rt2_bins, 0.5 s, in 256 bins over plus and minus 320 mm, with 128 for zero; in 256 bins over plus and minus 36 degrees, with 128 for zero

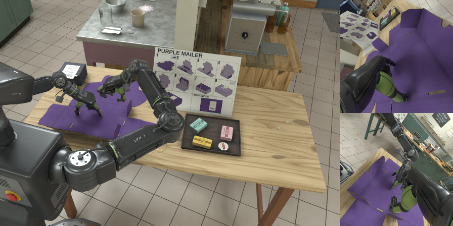R 490 -95 177, -1 10 -100, -8 99 10, 29, tips 16 16 107, 16 78 107, 6 44 74, -10 40 66, -22 39 59. L 524 55 14, 1 -1 -100, -28 96 -1, 68, tips 16 11 122, 15 -101 125, 6 -44 74, -10 -40 66, -22 -39 60. Base. Camera -376 -567 1051, 70 17 -70, 28 -96 5

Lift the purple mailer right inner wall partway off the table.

0 131 97 112 128 128 128 178 128 128 128 128 128 128 128 128 128 128 128 128 128 128 128 128 128 128 128 128 128 115 128 128 128 128 128 128 128 128 128 128 128 128 128 128 128 128 128 128
